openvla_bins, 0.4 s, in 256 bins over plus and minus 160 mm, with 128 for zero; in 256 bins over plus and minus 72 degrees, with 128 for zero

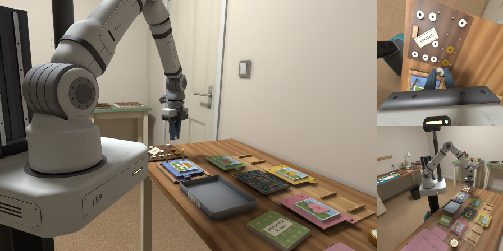R -59 46 1021, -5 97 22, 67 -14 73, 19. Base. Camera 363, 4 -98 -22

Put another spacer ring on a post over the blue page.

149 132 87 127 155 134 25 128 128 128
